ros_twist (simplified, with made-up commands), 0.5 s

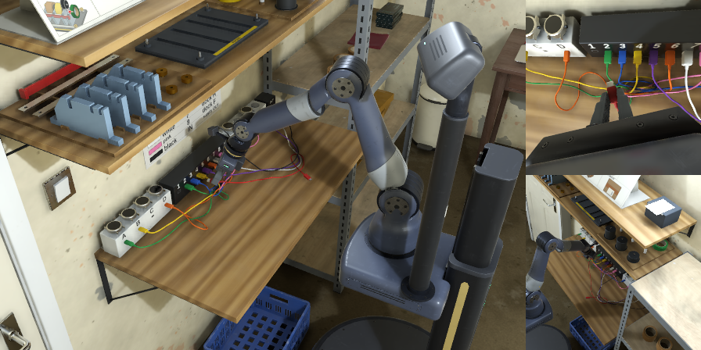R 600 101 1010, 44 14 -88, 31 -95 0, 16. Base. Camera -216 1256 2085, 39 -69 -60, -88 -48 -1

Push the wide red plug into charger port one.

twist: {linear: {x: 0.104, y: 0.105, z: -0.042}, angular: {x: 0.00, y: -0.01, z: -0.57}}
gripper: {position: 0.000}
cmd_vel: {linear: {x: 0.000, y: 0.000}, angular: {z: 0.000}}
